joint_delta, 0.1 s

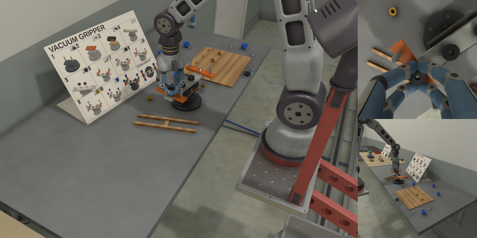R joints -3 13 122 0 46 136, 722 22 117, 0 0 -100, -68 -73 0, 0, tips 19 -5 146, 18 6 146, -18 5 147, -18 -6 146. Torso joints 379. Base. Camera 270 809 750, 36 -67 -65, -88 -47 0

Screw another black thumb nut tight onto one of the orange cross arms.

R501489493502515422506t499493501i500506501m500507500r500494501 B500500500
